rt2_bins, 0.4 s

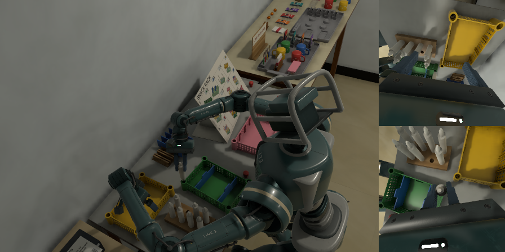R 459 88 149, -21 48 -85, 92 40 0, 23. L 478 316 197, -3 -26 -97, 100 -8 -1, 110. Base. Camera -150 789 1291, 43 -57 -70, -85 -52 -10

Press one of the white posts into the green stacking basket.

0 127 129 114 128 128 128 255 128 128 128 128 128 128 0 128 128 128
